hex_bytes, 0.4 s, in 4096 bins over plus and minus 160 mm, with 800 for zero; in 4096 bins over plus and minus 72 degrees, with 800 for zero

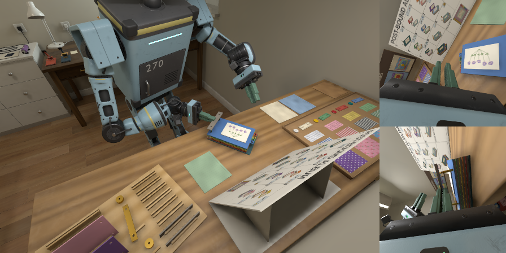R 84 534 606, 85 1 -53, 0 100 1, 3. L 245 416 588, 24 54 -81, -51 78 37, 10. Base. Camera 600, -2 69 73, 100 3 0

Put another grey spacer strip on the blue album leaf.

7FC828814800800800FFF800800800800800800E79800800800
